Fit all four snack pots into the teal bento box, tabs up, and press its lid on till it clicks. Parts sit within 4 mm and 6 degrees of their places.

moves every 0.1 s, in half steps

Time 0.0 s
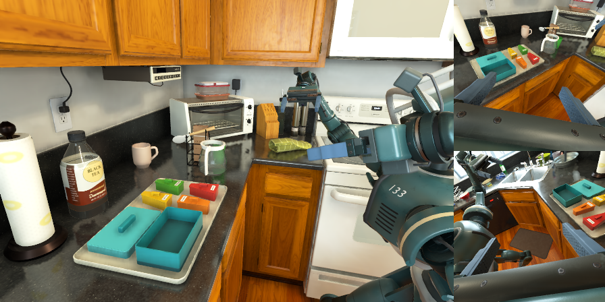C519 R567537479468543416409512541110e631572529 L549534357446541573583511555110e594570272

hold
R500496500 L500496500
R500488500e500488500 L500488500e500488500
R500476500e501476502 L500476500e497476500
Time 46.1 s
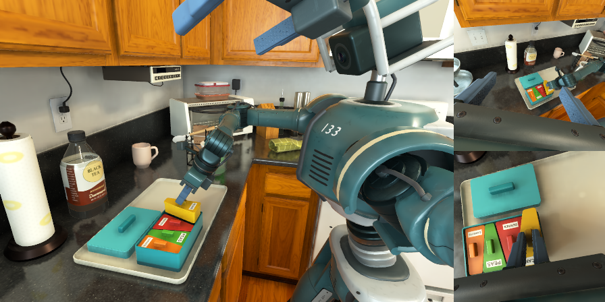C519 R469594410449585512522500598012e512543477 L500490325433541561571511570110e561526251

R500510500
R500510500
R500510500
R500512500
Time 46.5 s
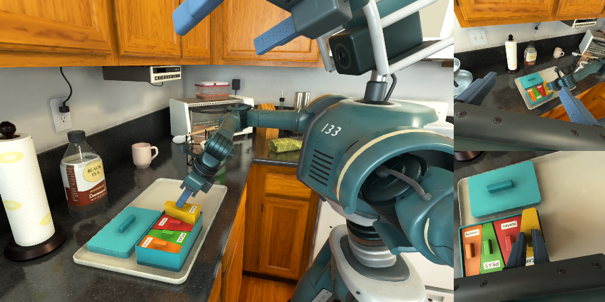C519 R469597410449585511522500598012e513545477 L500490325433541561571511570110e561526251

R500512500
R500510500
R500510500
R500510500
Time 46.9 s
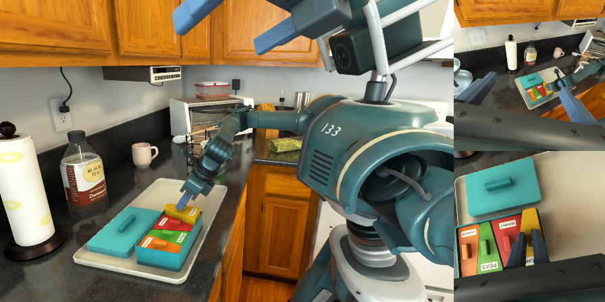C519 R469599410449585511522500598012e513546477 L500490325433541561571511570110e561526251

R500510500
R500510500
R500512500
R500512500
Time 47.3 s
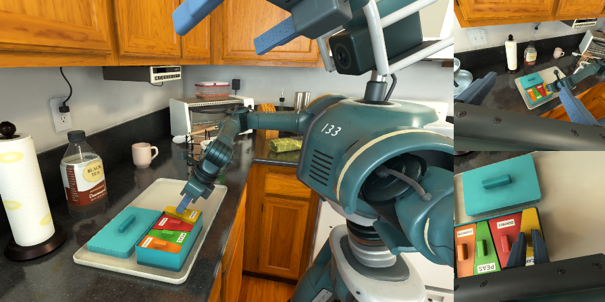C519 R469601410449585511522500598012e513547477 L500490325433541561571511570110e561526251

R499510498
R500510500
R500510500
R500508500
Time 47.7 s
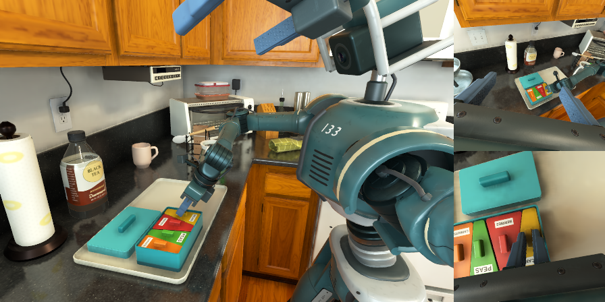C519 R469604410449585511522500598012e513549477 L500490325433541561571511570110e561526251

hold
hold
R500500500
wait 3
R500500500500500500507
hold
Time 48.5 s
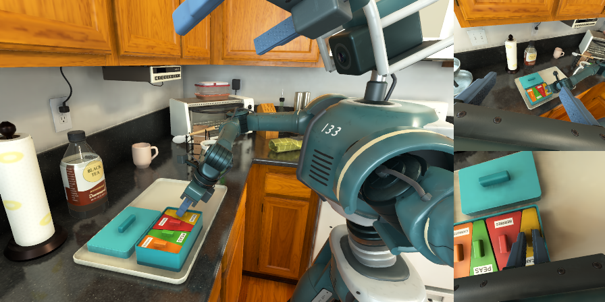C519 R469604410449585511522500598014e513549477 L500490325433541561571511570110e561526251

hold
hold
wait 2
R500482500500498500500
R499462498500492500500
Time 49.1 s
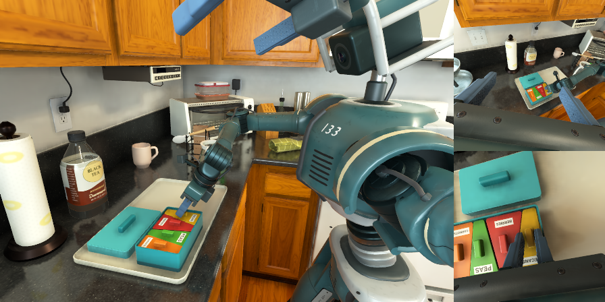C519 R469602410449586511521500598019e513548477 L500490325433541561571511570110e561526251

R490454500500476500500
R477460502500460500516
R461470502500446500500
R451480502500438497500
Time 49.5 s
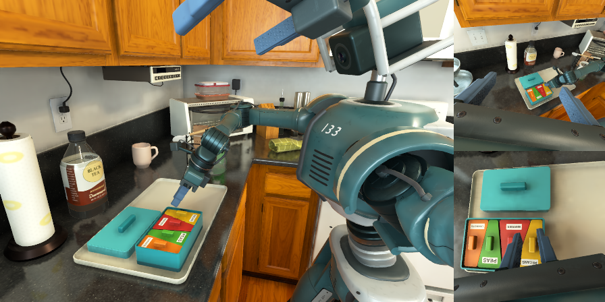C519 R464594410448586497494500600031e516543483 L500490325433541561571511570110e561526251

R450490503500434497500
R450496503500432500500
R450500503500432500500
R450502503500432500500
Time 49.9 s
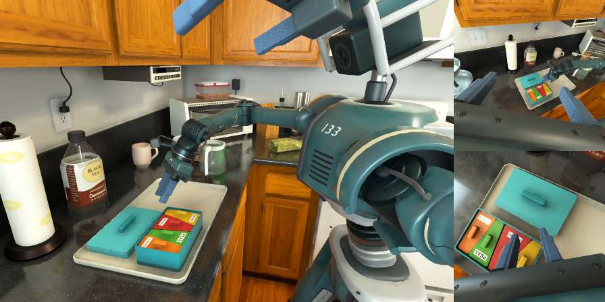C519 R453593411457586473447500585035e519543488 L500490325433541561571511570110e561526251

R450504503500432500500
R450504503500432500500
R447504502500432500500
R445502503501436502500
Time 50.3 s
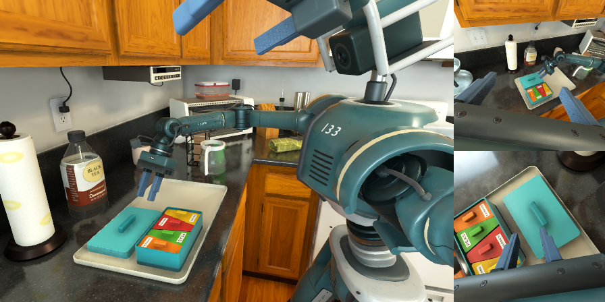C519 R442593412476587456413501549035e515546481 L500490326433541561571511570110e561526251

R450502503501448502500
R460502503501462502500
R477502502500478500500
hold
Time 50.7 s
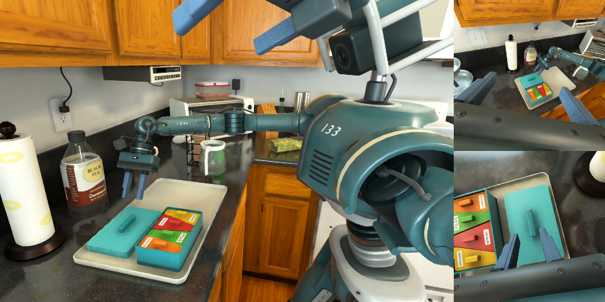C519 R434594412490587451402501522035e509547468 L500490325433541561571511570110e561526251

hold
hold
hold
R497516492501502502503
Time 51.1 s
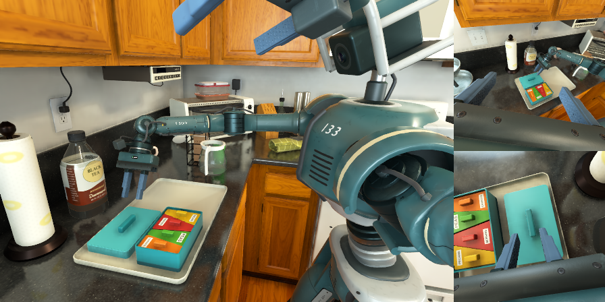C519 R433594412490587451402501522035e509547468 L500490325433541561571511570110e561526251

R494532485
R493546478500500500497
R492550476500502500495
R492548476
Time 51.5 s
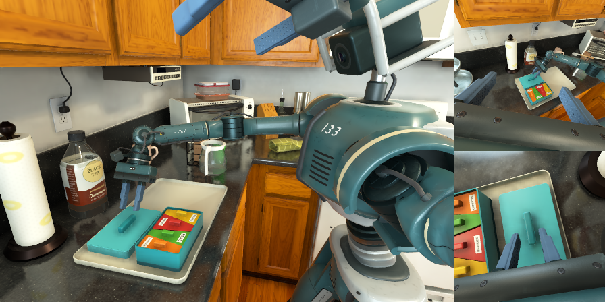C519 R432603408489587451403500523033e508551463 L500490325433541561571511570110e561526251

R494542479
R495534484
R496524485
R497512492
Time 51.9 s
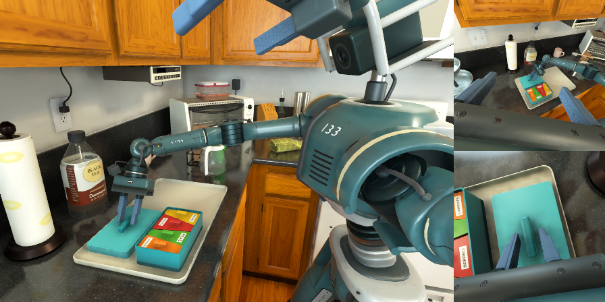C519 R431610404489587452403500523033e507555458 L500490325433541561571511570110e561526251

R499504498500500500497
hold
R500498500500500500478
hold
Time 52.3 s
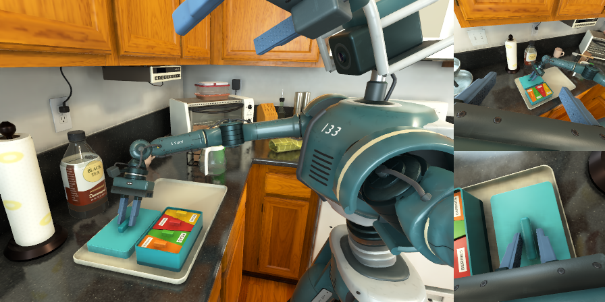C519 R431611404489587452403500523022e507555457 L500490325433541561571511570110e561526251

R500500500
hold
hold
hold
R500480500
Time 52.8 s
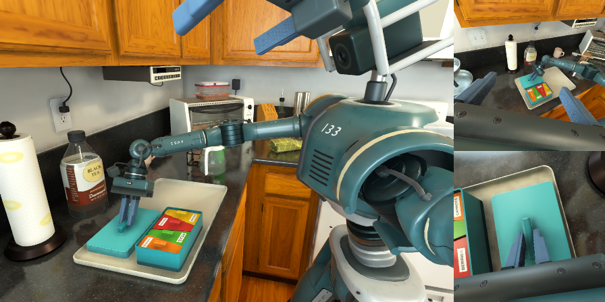C519 R431611404489587452403500523015e507555457 L500490325433541561571511570110e561526251

R500456500
R500436500
R503432500
R509442498
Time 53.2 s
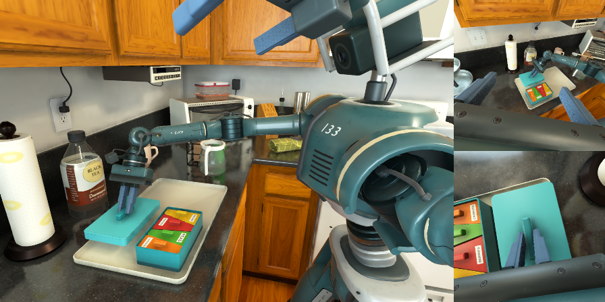C519 R431599404489587452403500523015e506549460 L500490325433541561571511570110e561526251

R518458494
R536474485
R557484480
R572496473
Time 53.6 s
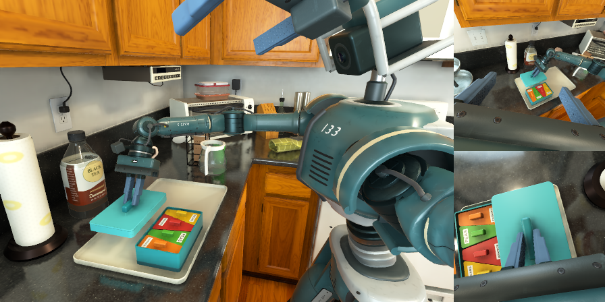C519 R437593402488587452403500523015e508547468 L500490325433541561571511570110e561526251

R578502471500498500500e520498547
R568506474e518496537
R550504483e508494521
R526502491
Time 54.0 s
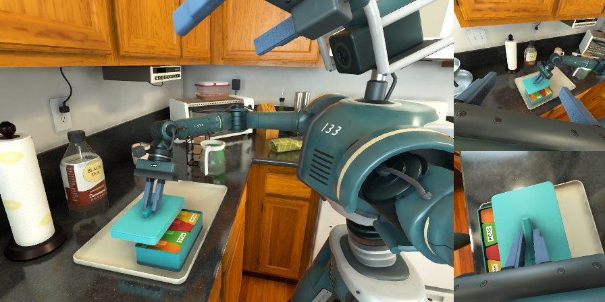C519 R452593396488587452403499523015e512546476 L500490325433541561571511570110e561527251

R508500497
hold
hold
hold
R515500496499500498500
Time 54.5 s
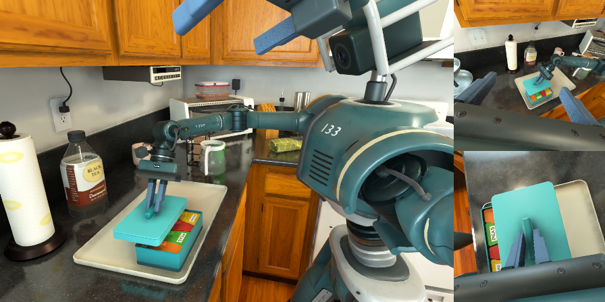C519 R454593395489587452403500522015e512546476 L500490325433541561571511570110e561526251

R531500494498500497500
R541500494495500496500
R544502495494500495500
R538508494496500495500
